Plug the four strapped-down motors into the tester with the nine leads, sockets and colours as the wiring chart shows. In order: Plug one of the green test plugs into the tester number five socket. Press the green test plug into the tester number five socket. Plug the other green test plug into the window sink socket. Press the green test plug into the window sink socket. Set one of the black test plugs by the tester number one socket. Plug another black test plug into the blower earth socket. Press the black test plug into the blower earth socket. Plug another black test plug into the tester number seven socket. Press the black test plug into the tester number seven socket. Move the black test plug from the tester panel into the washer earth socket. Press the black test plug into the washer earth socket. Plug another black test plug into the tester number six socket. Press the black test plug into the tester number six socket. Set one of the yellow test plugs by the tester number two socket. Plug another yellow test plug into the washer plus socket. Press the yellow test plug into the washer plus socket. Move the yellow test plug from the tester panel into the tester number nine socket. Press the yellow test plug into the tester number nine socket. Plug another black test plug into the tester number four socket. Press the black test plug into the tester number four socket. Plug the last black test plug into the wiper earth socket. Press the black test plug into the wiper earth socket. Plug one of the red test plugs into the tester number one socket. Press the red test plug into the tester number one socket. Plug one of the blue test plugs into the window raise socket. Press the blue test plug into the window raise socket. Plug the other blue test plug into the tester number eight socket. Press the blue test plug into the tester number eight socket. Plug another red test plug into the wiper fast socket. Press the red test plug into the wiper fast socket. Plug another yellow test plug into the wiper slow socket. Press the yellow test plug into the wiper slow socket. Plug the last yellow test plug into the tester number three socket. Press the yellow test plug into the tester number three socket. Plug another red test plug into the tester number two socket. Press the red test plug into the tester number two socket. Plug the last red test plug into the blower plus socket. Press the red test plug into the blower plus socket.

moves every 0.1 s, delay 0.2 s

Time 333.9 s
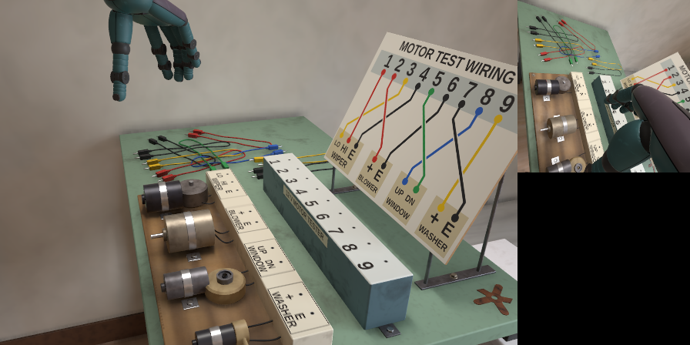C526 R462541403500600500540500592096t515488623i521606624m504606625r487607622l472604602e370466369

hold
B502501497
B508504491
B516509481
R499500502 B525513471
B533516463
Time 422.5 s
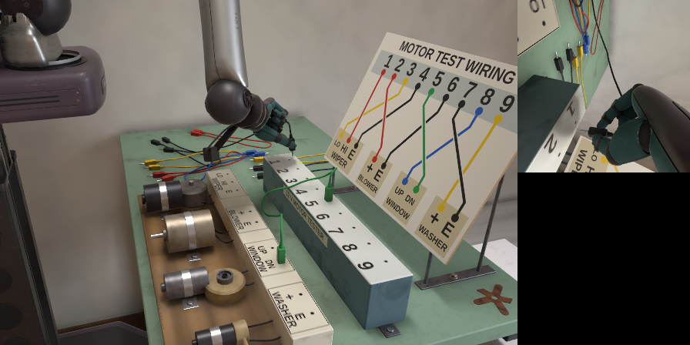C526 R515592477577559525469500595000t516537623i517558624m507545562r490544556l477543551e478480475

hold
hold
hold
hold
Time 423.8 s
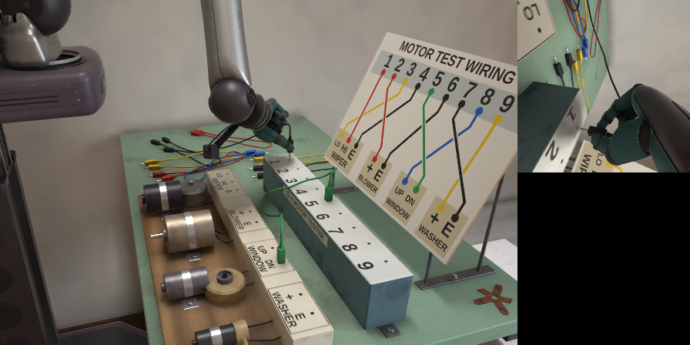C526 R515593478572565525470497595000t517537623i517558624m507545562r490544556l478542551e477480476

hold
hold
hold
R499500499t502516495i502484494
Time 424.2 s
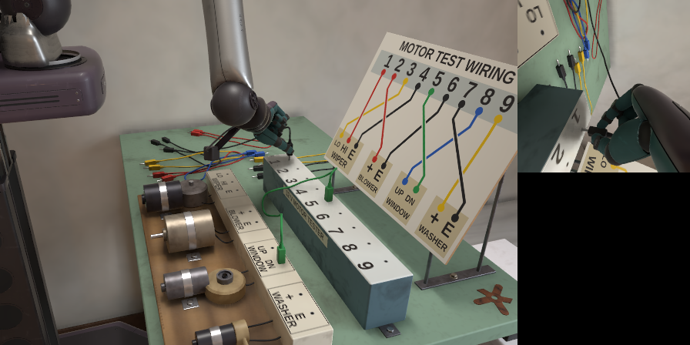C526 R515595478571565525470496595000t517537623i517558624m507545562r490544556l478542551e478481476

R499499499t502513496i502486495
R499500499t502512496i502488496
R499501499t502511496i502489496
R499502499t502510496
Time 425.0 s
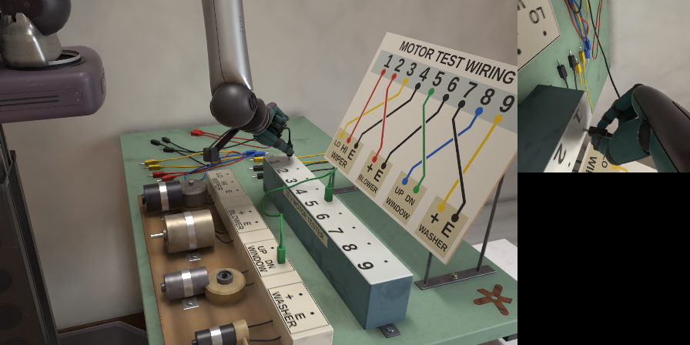C526 R515596477572565525470496595000t516537624i516559625m507545562r490544556l478542551e478482476

R499504499t504520492i504480492
Rt504521491i504477490
R500502500
Ri501477489
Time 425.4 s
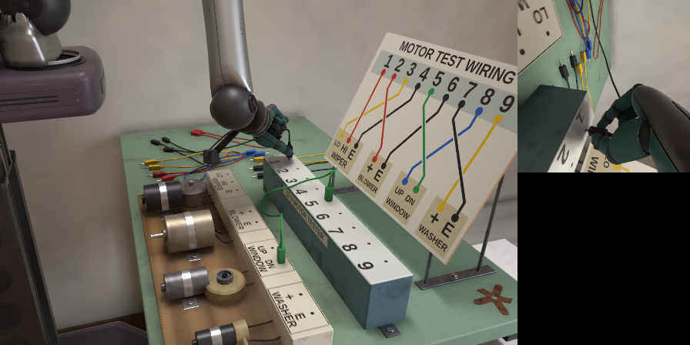C526 R515596477572565526469496595000t517538623i519559625m507545562r490544556l478542551e479483475

hold
hold
hold
Rt504521491i504479490
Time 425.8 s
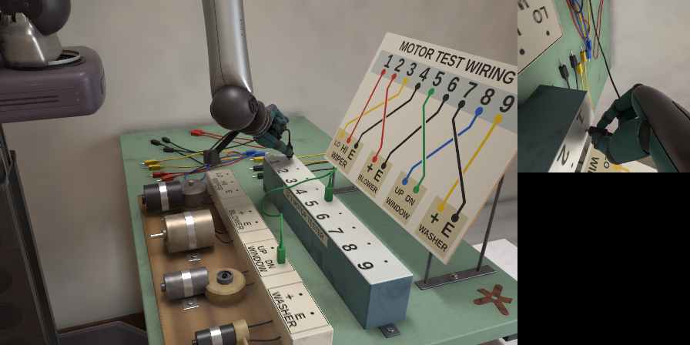C526 R515597477572565525470496595000t516538623i516558624m507545562r490544556l478542551e479483475

Rt502511496i502489496
R499500500t500501500i501500500
R499499500t500498500i500502500
R499498500t500497500i500502500
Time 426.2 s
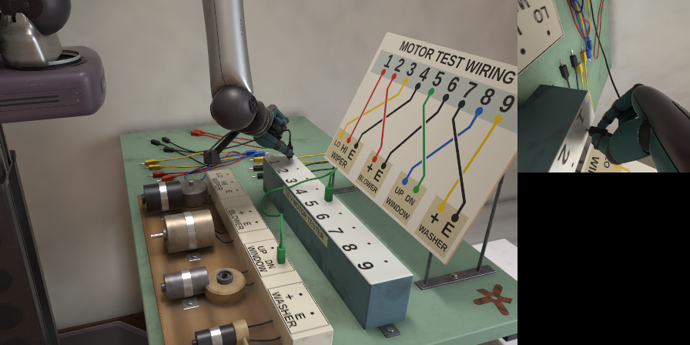C526 R515597477572565525470496595000t516537623i516559625m507545562r490544556l478542551e479483475

R499497500
hold
R498498500
R498499499
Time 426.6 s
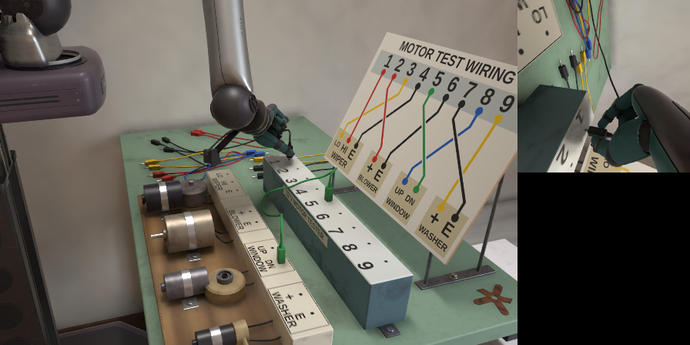C526 R515596477571565525470496595004t516534623i516561625m507545562r490544556l478542551e478482476

R491494497t500498500m500499503r500498502l500499502
R478484493t499497501i499501501m500499504r500499503l500499503
R468473494499502503500t499497501m499499508r500498507l501498506
R465465499498507509500i499501501r500500504l501500504
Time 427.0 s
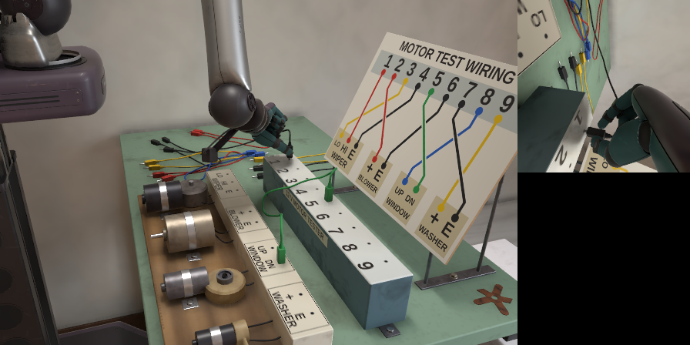C526 R512594477571565525470496595005t516533624i516562625m507544565r490542558l478541552e478480475

R465468512496511514500r500499503l500500502
R466479525496513517500t500499500m500500502r500500502l500500502
R466489535496514519500m500500502e459465533
R466495539497514519500m500500502r500500502
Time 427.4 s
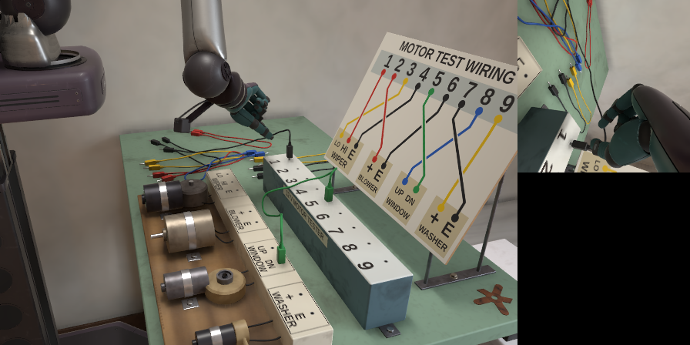C526 R500584479564575516480497598007t515531624i515563626m506543571r490541562l478540556e466465481

R466497540498515520500i500500499m500500502r500500502l501500502
R466498540499515519500m500500502
R467498540500515519500r500499501
R467498540500514519500i500501500r500499501l500499501
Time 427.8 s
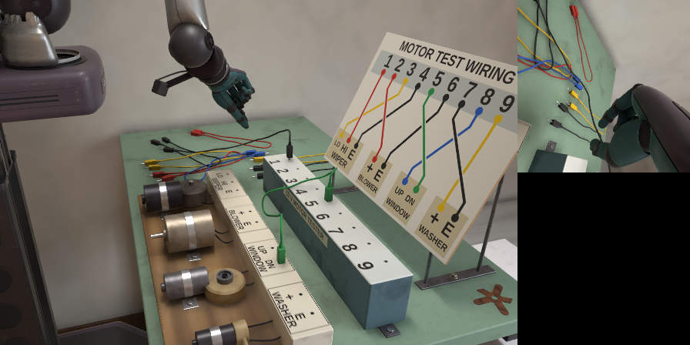C526 R488584492547588504498497600008t515530624i515563625m506543573r490541565l479540559e453456490

R467498540501514520500
R467498540502514520500
R467499539503514519500
R467499539504514519500
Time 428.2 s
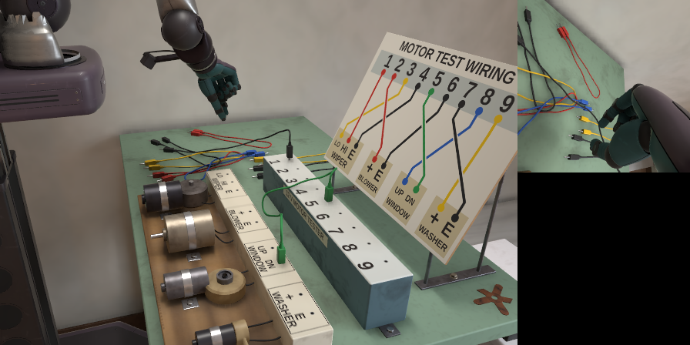C526 R476584506526597498516498599008t515530624i515563625m506543574r490540566l478539560e442450493

R467500538505514519500e486496507
R468501538506515519500
R468503538507515518500
R468505538507514518500
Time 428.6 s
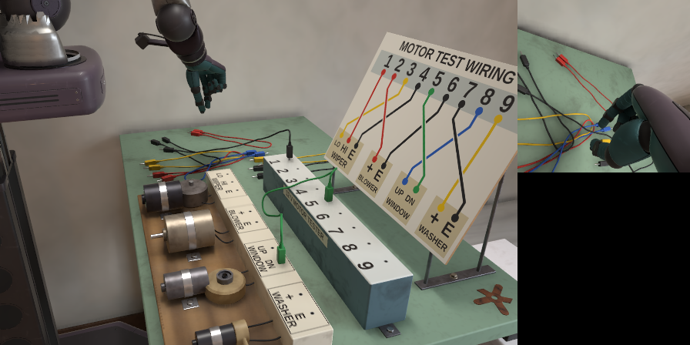C526 R464584519503600500532499595008t515530624i515563625m506543574r490540566l478539560e436448495

R468508537508514518500
R468511536509514517500
R469515535510515517500
R470521533511514516500
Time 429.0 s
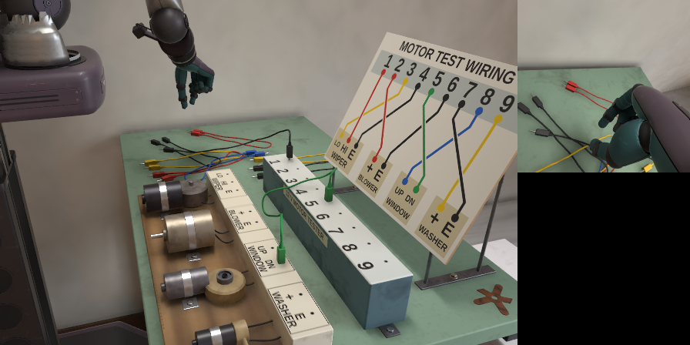C526 R453587533483598510548500588008t515530624i515563625m506543574r490540566l478539560e437450500

R473528529512514516500
R477536524512514515500e531553539
R481543518513515515500e536565538
R485547514513515514500
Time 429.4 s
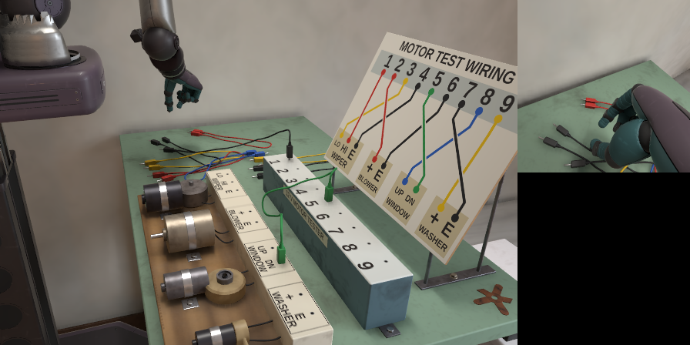C526 R442595544467591526562500578008t515530624i515563625m506543574r490540566l478539560e445463511

R488547509513514513500
R492544505513512511500
R495534501510509508500
R498520500506506505500
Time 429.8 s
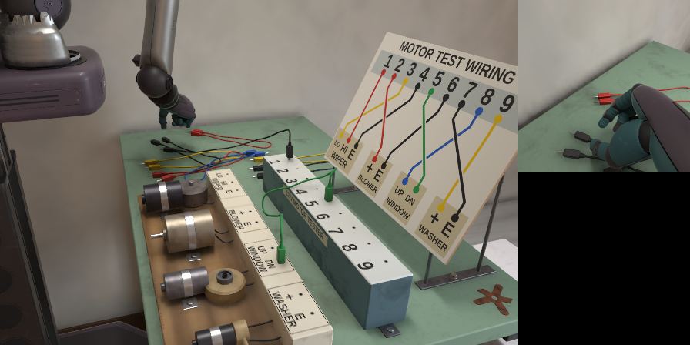C526 R438611549459580545574500567008t515530624i515563625m506543574r490540566l478539560e458488520

hold
hold
hold
hold
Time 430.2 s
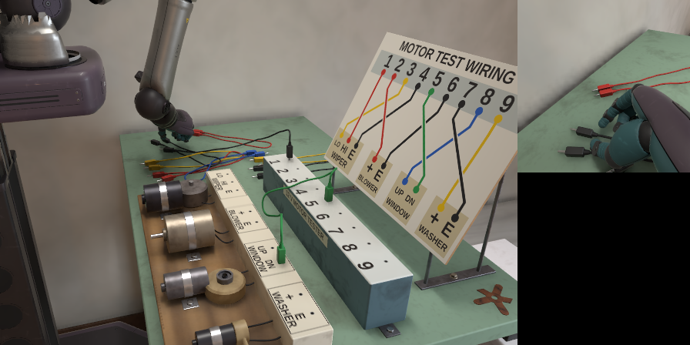C526 R437616550458575551578500563008t515530624i515563625m506543574r490540566l478539560e462497520

hold
R500499498
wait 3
R496502509501498500500
R493506518
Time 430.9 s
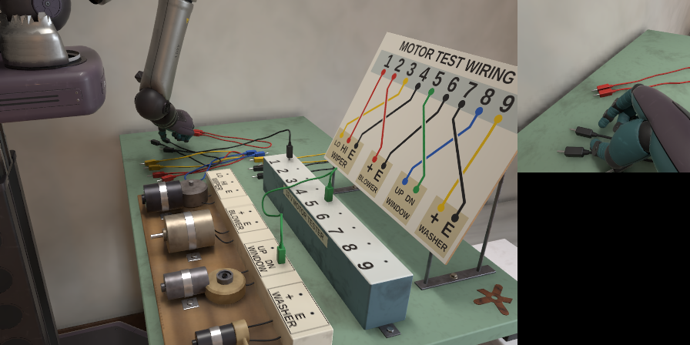C526 R438616550459575551578500563008t515530624i515563625m506543574r490540566l478539560e463497520

R492511520501497501500
R493515514
R496515507e497517508
R498512502
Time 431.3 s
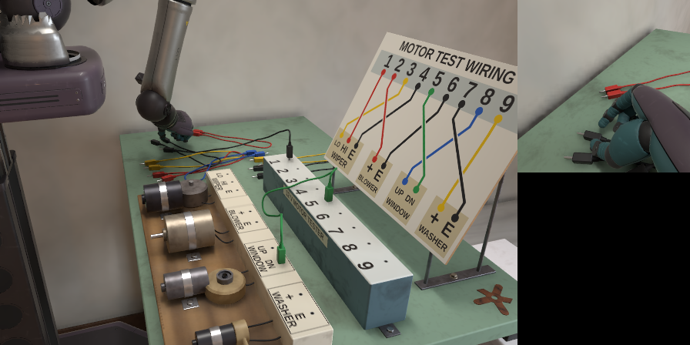C526 R435619556456575550576500565008t515530624i515563625m506543574r490540566l478539560e461500522

R499507500
R499505499t498500500
Rt498504499i500498500l501500499
Rt499511497i501492498m500500497r500500498l501501498
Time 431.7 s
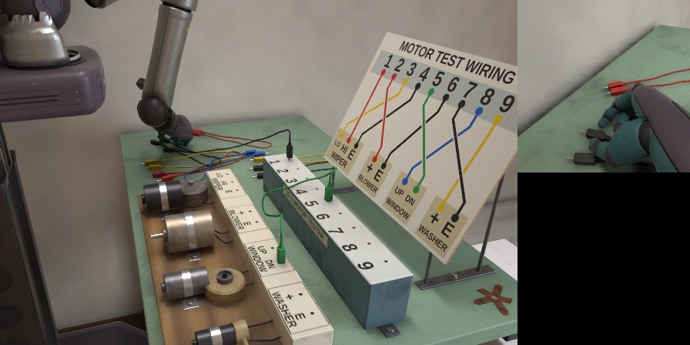C526 R435621556456574551576500565008t517530624i516563625m506543574r490540566l478539560e461502523

Rt499517494i501486495r500500497l501500497
Rt499515495i501486495m500500497l501500497
Rt498506498i500493498m500500497r500500497l501500497
Rt499504499i501494499m500500497r500500497
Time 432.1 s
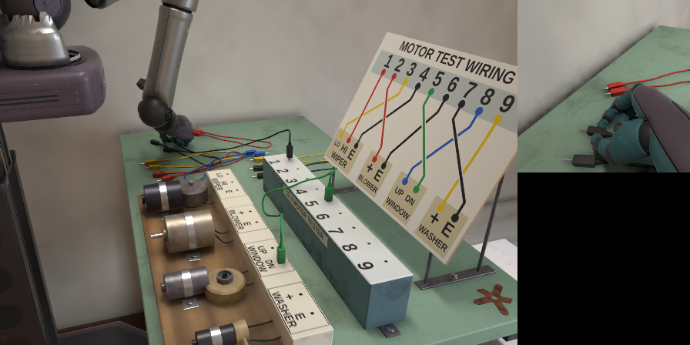C526 R436622557457574551576499565000t517537622i516559624m506543571r490540563l479539557e461503524

Rt501515495i503484494m500500497l500500498
Rt503529486i506470485m500500497r500500497l500500498
Rt504535480i507464478m500500497l500500498
Rt503536479i507463477m500500497r500501497l500501498
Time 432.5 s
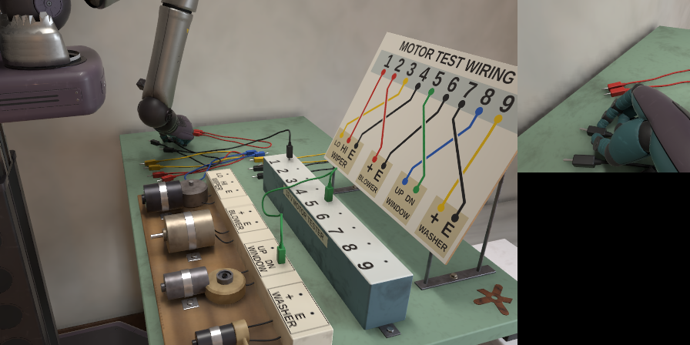C526 R435622557457574551576499565000t518538623i517559624m506544568r490540560l479539554e461503524

Ri507464478m500500497
Rm500501498l500501499
Rt504535480m500501498r500501499l500501499
hold
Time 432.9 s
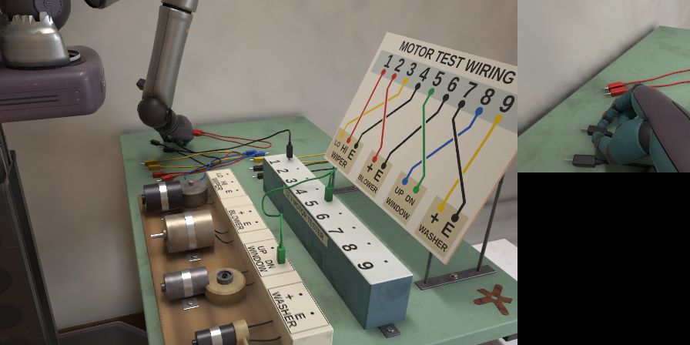C526 R435622557457574551576499565000t517539622i517559624m506544564r490541557l478541552e461503524

hold
R487495503498493499500i507463478r499501499l500501499
R475487508497486498500
R466479510496480496500
R464474508496478496500t502529485i506468482m500501499r500501499
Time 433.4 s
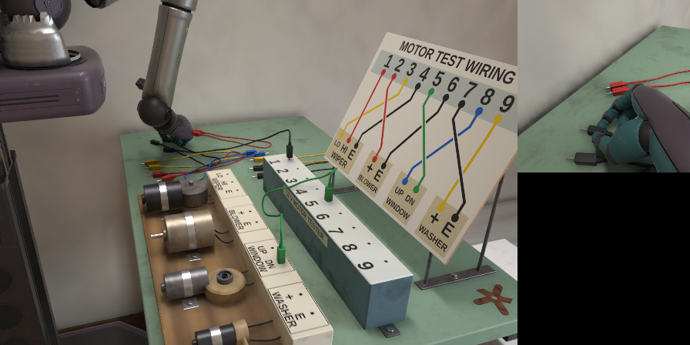C526 R432620558454575547572500570000t517539622i516559624m506545563r490542556l478542551e459500525

R464472504496478495500t502521491i505474488m500501498r500501498l500501499
R464472501497479495500t500515494i503480492
R464472498497479495500i503481493r500501499l500500499e472463501
R464472496498478496500t501519492i504479491m500500501l501499500e473464498
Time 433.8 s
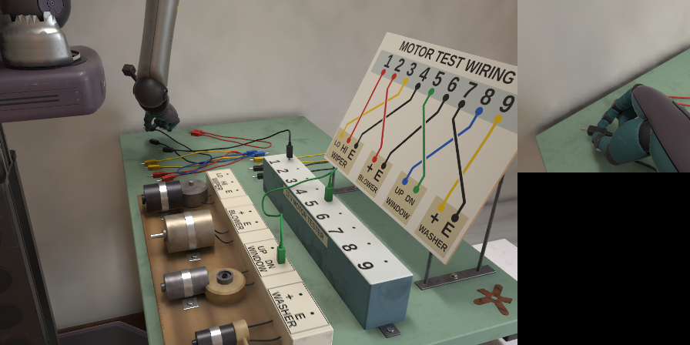C526 R420612559449580531552500586000t517538623i516559624m507546561r490543555l478543550e450487527

R464472494498478495500t502524489i505475488r500500501
R464472492498478495500t503528486i506471485
R464472491499479495500t503531484i507468482l500500501
R464472490499479495500t504535480i508465478
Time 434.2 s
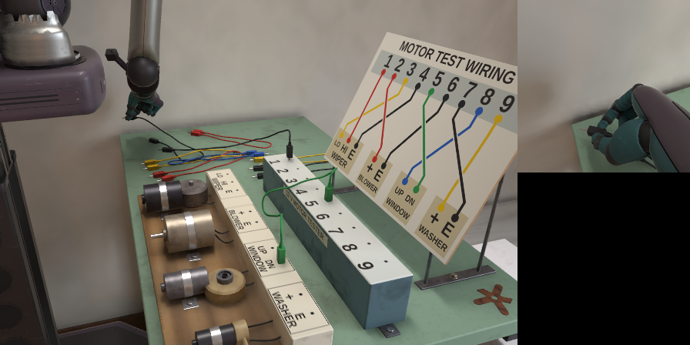C526 R408603557448584516528500596000t517538623i516558624m507545562r490543556l478542550e441475525

R464473489499478495500t504536479i508463477
R464473487499478494500
R465473487500478494500
R465473486500479495500
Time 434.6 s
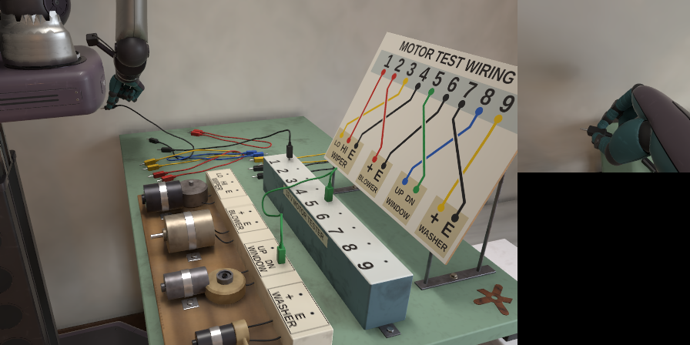C526 R395594554451587502503500600000t517538623i516558624m507545562r490543556l478542551e433463520

R465474486501479495500
R468476486501480495500e479476480
R478483489501486497500t504533481i508466479
Rt503529485i506469483
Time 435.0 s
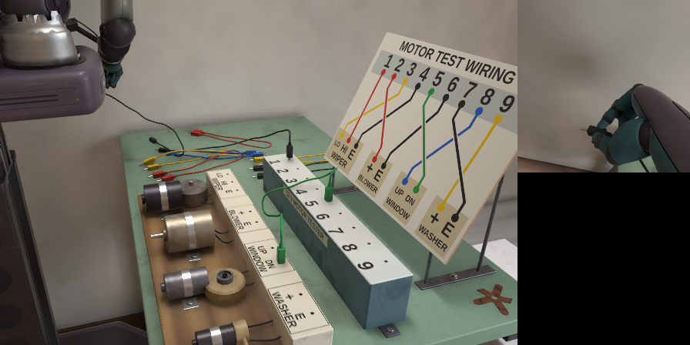C526 R384585548458590491479500598000t517538623i516558624m507546562r490543556l478542551e425454513

R496497497t502522490i505476488m500500499r500501499l500501499
R499499499t500515494i503483493
Rt500514495
Rm500500501l501499500
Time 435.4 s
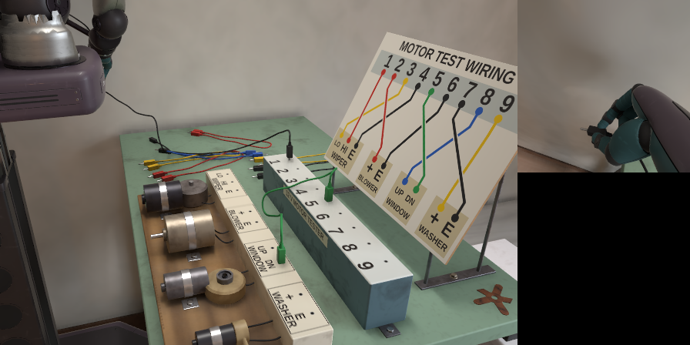C526 R381583547459591489473500596000t517538623i516558624m507546561r490544555l477543550e423452511

hold
Rt501517494i503484494
hold
R512500499500500498500
